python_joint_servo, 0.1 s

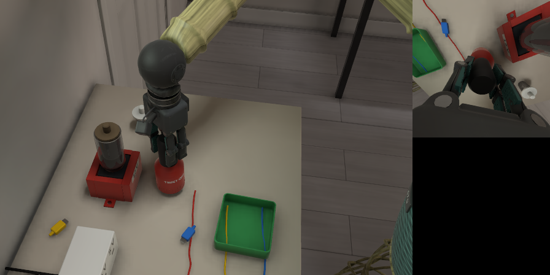R joints 117 23 64 103 113 72 9, 693 27 915, -1 0 -100, 88 -47 -1, 41. Torso joints 524. Camera 404 606 1663, 22 -63 -74, -93 -35 2
arm.servo_j([2.048, 0.406, 1.123, 1.806, 1.972, 1.256, 0.155])
arm.gripper.move(0.041)
torso.move(0.524)

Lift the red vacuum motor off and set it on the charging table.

arm.servo_j([2.038, 0.405, 1.114, 1.810, 1.959, 1.242, 0.159])
arm.gripper.move(0.031)
